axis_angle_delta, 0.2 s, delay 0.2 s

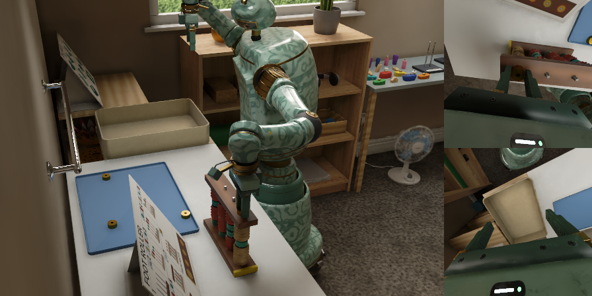R 351 -101 411, 1 0 -100, -1 100 0, 110. L 302 732 199, 0 0 -100, 11 -99 0, 28. Base. Camera 522 1743 933, -14 -87 -47, -99 16 1

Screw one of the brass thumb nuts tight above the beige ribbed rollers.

right position: 0.0 0.0 0.0
left position: 0.0 0.0 -0.1; rotation: -0.01 -0.01 -1.00 1.1; gripper: 4.2
base: 0.0 0.0 0.0
